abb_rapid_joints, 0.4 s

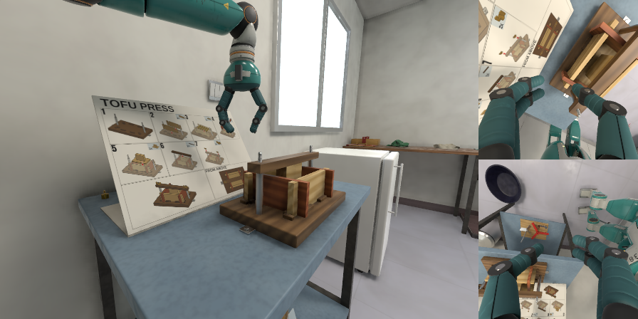R joints 109 86 -69 122 -64 80 62, 405 -187 179, -3 25 -97, -100 1 3, 44, tips 0 -31 145, 12 30 146, -12 30 146. L joints 126 61 -94 70 -70 90 -43, 606 249 202, 2 2 -100, 24 -97 -1, 43, tips 0 30 146, 12 -30 147, -12 -30 147. Torso joints 419. Base. Head 27 9. Camera 183 42 189, 88 45 -15, 45 -89 0
T_ROB_R: MoveAbsJ [108.9,86.1,-69.3,122.2,-64.3,79.9,62.1], vmax, fine, tool0;
T_ROB_R: g_MoveTo 44.2;
T_ROB_R: Set_thumb [0.0,-31.4,145.2];
T_ROB_R: Set_index [11.5,29.9,146.2];
T_ROB_R: Set_middle [-11.5,30.0,146.2];
T_ROB_L: MoveAbsJ [126.2,61.5,-94.4,69.8,-70.0,90.4,-43.0], vmax, fine, tool0;
T_ROB_L: g_MoveTo 42.6;
T_ROB_L: Set_thumb [0.0,30.2,145.9];
T_ROB_L: Set_index [11.5,-29.5,146.9];
T_ROB_L: Set_middle [-11.5,-29.5,146.7];
Set_torso [418.7];
Set_base [0.0,0.0,0.0];
Set_head [26.8,8.6];

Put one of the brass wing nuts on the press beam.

T_ROB_R: MoveAbsJ [108.9,86.1,-69.3,122.3,-64.3,79.9,62.2], vmax, fine, tool0;
T_ROB_R: g_MoveTo 44.3;
T_ROB_R: Set_thumb [0.0,-31.5,145.1];
T_ROB_R: Set_index [11.5,29.4,146.2];
T_ROB_R: Set_middle [-11.5,29.7,146.1];
T_ROB_L: MoveAbsJ [128.2,62.3,-94.3,68.8,-69.3,93.1,-39.1], vmax, fine, tool0;
T_ROB_L: g_MoveTo 31.8;
T_ROB_L: Set_thumb [0.0,24.2,145.9];
T_ROB_L: Set_index [11.5,-23.5,146.9];
T_ROB_L: Set_middle [-11.5,-24.5,146.7];
